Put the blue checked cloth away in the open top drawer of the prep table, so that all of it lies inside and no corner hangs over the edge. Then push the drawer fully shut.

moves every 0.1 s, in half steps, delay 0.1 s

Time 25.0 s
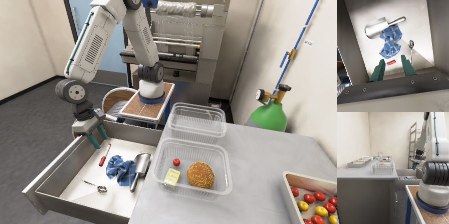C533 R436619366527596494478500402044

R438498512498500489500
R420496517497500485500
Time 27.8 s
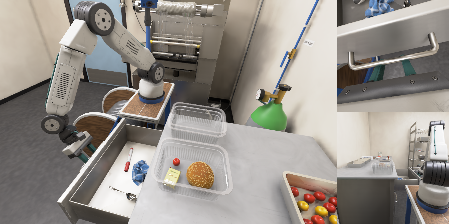C533 R427650367555582487479499402044

R612496477
R612496477
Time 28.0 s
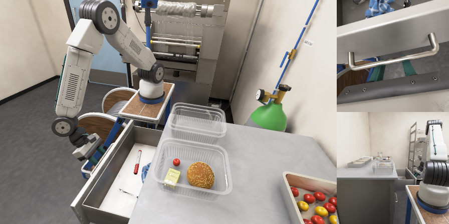C533 R438650365555582487479499402044

R613496478
R613496478
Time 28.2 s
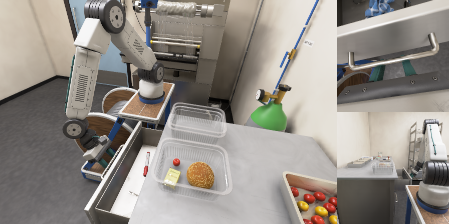C533 R449650362555582487479499402044

R610496478
R605496478
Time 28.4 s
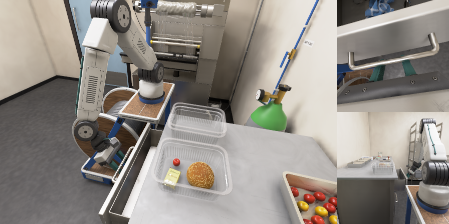C533 R461650360555582487479499402044

R599496480
R583496484
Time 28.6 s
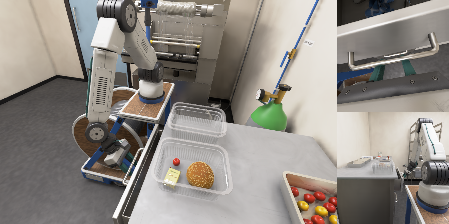C533 R471650358555582487479499402044

R564496489
R545496492
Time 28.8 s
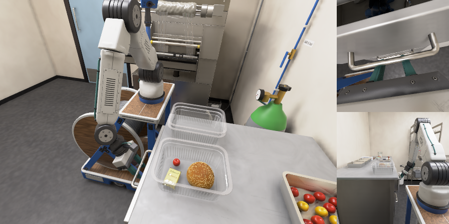C533 R479650356555582487479499402044

R534496494
R530496495
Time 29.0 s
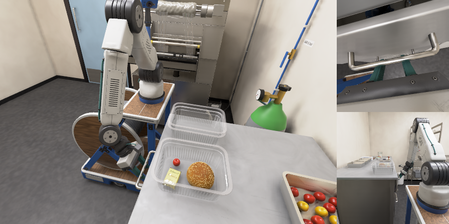C533 R482650355555582487479499402044

R530496495
R530496495
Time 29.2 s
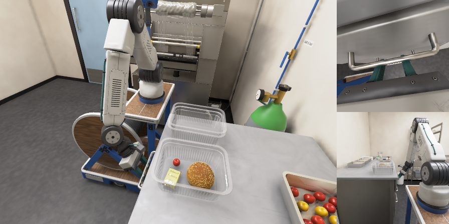C533 R484650355555582487479499402044

R527496497
R519496497
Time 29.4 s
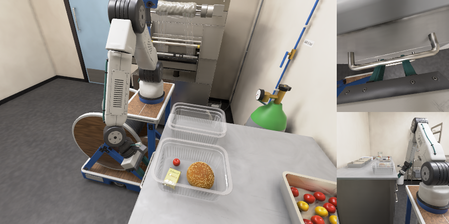C533 R486650354555582487479499402044

R519496497
hold
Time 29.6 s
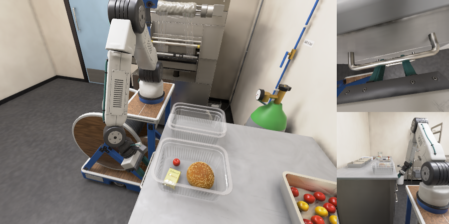C533 R486650354556582487479499402044

R519496497502500499500
hold
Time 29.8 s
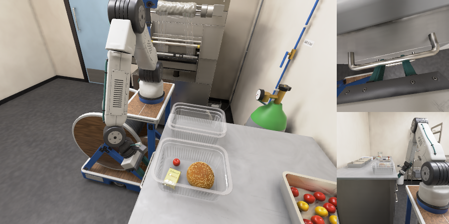C533 R486650354556582487479499402044

hold
R509494499
R495492503502500499503
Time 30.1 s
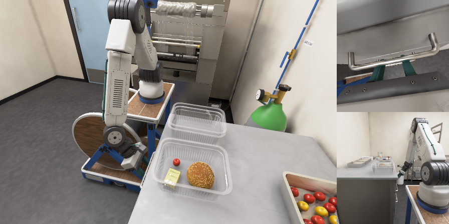C533 R486650354556582487479499402044

R469484508
R439476514500500500534
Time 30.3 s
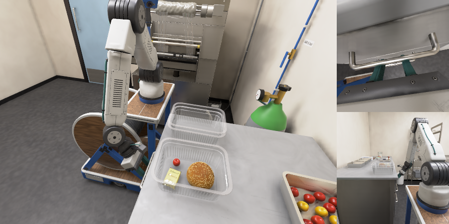C533 R485649355556582488479500402044

R422470516
R417464516500500500540
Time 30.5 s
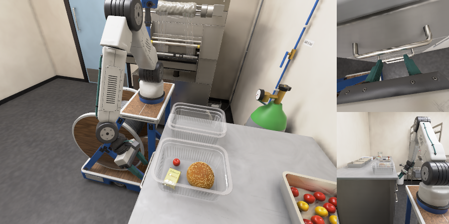C533 R477646357556582488479499402072

R423462515503500501524
R435464514501500502512
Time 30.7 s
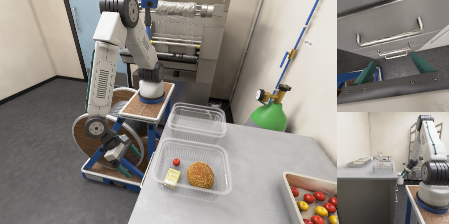C533 R468642358556582487479499402102

R454476511500500500500
R476484507
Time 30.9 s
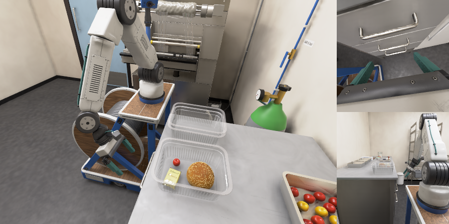C533 R461638360556582488479500402109

R489492502
R498498501
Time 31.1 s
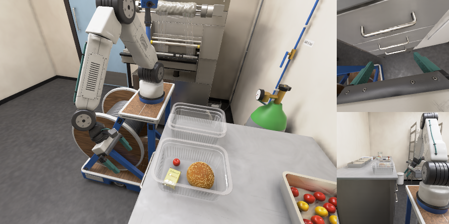C533 R459637360556582488479500402109

hold
hold
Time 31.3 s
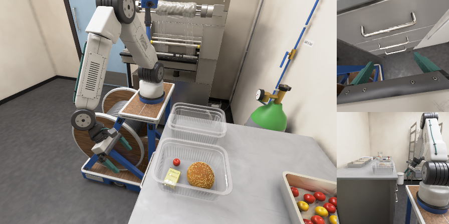C533 R459637360556582488479500402109

hold
hold
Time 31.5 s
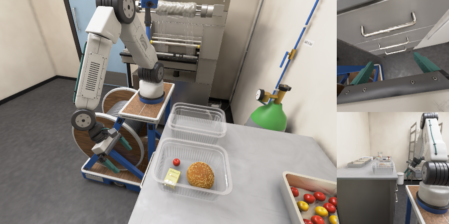C533 R459637360556582488479500402109

hold
hold
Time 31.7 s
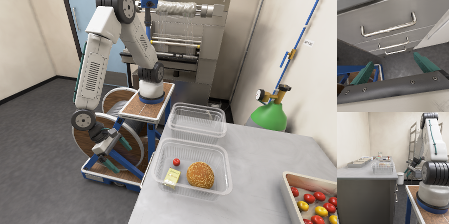C533 R459637360556582488479500402109

hold
hold
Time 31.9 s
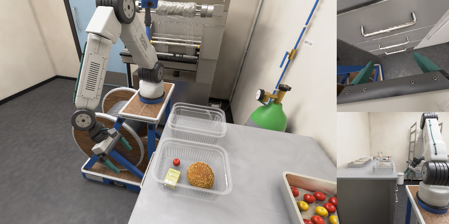C533 R459637360556582488479500402109

done
